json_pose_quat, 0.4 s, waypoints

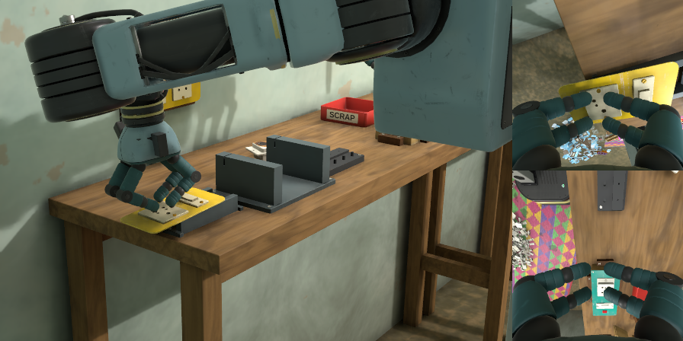R 394 -432 144, 0 0 -100, 100 0 0, 14, tips 19 -15 109, 19 15 109, -19 15 109, -19 -15 110. L 450 155 32, -11 -4 -99, -29 -95 7, 12, tips 19 14 109, 19 -14 109, -19 -14 109, -19 14 109. Base. Camera -313 898 434, 59 -75 -31, -79 -62 0
{"right": {"position": [0.394, -0.432, 0.144], "rotation": [0.001, 0.707, 0.708, -0.001], "gripper": 0.014, "thumb": [0.019, -0.015, 0.109], "index": [0.019, 0.015, 0.109], "middle": [-0.019, 0.015, 0.109], "ring": [-0.019, -0.015, 0.110]}, "left": {"position": [0.450, 0.155, 0.032], "rotation": [0.030, 0.987, -0.148, -0.050], "gripper": 0.012, "thumb": [0.019, 0.014, 0.109], "index": [0.019, -0.014, 0.109], "middle": [-0.019, -0.014, 0.109], "ring": [-0.019, 0.014, 0.109]}, "base": [0.000, 0.000, 0.000]}

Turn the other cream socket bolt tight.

{"right": {"gripper": 0.013, "middle": [-0.019, 0.016, 0.109]}, "left": {"position": [0.453, 0.139, 0.032], "rotation": [0.047, 0.977, 0.200, -0.061]}}
